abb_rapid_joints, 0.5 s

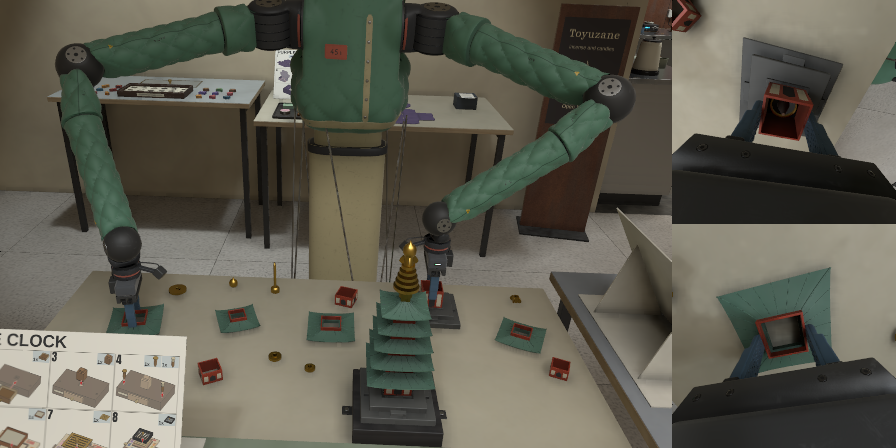R joints 75 64 -122 92 78 -44 -66, 635 -542 28, 0 0 -100, 98 20 0, 58. L joints 77 49 -125 117 56 -56 -10, 534 237 78, 0 0 -100, -100 3 0, 56. Torso joints 842. Base. Camera 1816 -12 889, -90 -1 -44, -2 100 3
T_ROB_R: MoveAbsJ [74.9,63.6,-122.4,92.2,77.9,-44.2,-65.9], vmax, fine, tool0;
T_ROB_R: g_MoveTo 57.8;
T_ROB_L: MoveAbsJ [76.7,49.1,-125.0,117.1,56.2,-56.4,-10.3], vmax, fine, tool0;
T_ROB_L: g_MoveTo 55.6;
Set_torso [842.2];
Set_base [0.0,0.0,0.0];

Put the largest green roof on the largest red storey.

T_ROB_R: MoveAbsJ [77.8,63.4,-123.5,97.8,74.7,-46.9,-59.4], vmax, fine, tool0;
T_ROB_R: g_MoveTo 46.1;
T_ROB_L: MoveAbsJ [76.8,49.2,-125.0,117.3,56.3,-56.4,-10.4], vmax, fine, tool0;
T_ROB_L: g_MoveTo 66.6;
Set_torso [840.9];
